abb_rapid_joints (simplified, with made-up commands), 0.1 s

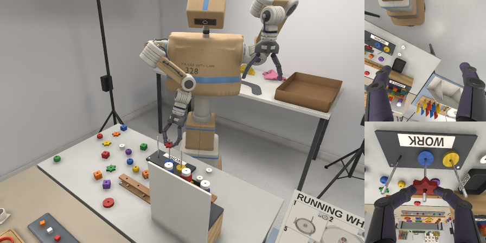R joints 103 -6 -126 100 -70 -12 135, 415 -137 939, 38 -22 -90, 50 86 0, 29, tips 0 -24 145, 0 22 146. L joints 157 15 -136 87 -77 62 53, 376 252 1284, 3 0 -100, -1 100 0, 126, tips 0 75 146, 0 -74 147. Torso joints 576. Base. Camera 1410 29 1630, -87 -9 -49, -11 99 1
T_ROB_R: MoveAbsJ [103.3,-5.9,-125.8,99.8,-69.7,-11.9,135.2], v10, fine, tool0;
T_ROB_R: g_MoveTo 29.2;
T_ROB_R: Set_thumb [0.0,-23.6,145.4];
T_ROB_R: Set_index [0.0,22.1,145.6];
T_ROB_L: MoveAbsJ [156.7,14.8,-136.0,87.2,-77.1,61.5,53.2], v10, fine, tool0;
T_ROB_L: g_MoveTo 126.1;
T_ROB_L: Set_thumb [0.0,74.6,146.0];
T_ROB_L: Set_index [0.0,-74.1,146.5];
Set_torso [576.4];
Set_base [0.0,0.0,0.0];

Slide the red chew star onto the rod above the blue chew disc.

T_ROB_R: MoveAbsJ [95.2,-7.5,-129.6,93.5,-66.8,-17.3,132.8], v400, fine, tool0;
T_ROB_R: g_MoveTo 14.7;
T_ROB_R: Set_thumb [0.0,-10.8,141.4];
T_ROB_R: Set_index [0.0,3.8,139.1];
T_ROB_L: MoveAbsJ [157.0,14.5,-136.3,86.8,-77.2,62.1,52.7], v20, fine, tool0;
Set_torso [574.4];
Set_base [0.2,0.0,0.0];
